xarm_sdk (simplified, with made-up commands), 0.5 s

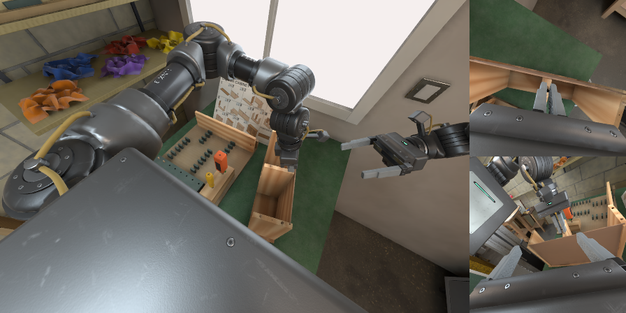R 502 -105 396, -54 77 -34, 84 47 -27, 110. L 450 32 294, 9 -29 -95, -96 -29 0, 6. Base. Head 34 55. Camera 110 40 762, 47 32 -82, 56 -83 0
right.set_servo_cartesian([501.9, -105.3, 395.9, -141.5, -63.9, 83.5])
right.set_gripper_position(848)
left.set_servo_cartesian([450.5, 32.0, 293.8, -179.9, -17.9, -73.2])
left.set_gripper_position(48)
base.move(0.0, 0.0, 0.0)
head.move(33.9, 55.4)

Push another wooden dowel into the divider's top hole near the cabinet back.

right.set_servo_cartesian([501.8, -105.5, 395.9, -141.5, -63.9, 83.5])
left.set_servo_cartesian([450.7, 31.7, 287.4, -180.0, -18.0, -73.2])
left.set_gripper_position(0)
base.move(0.1, 0.0, 0.0)
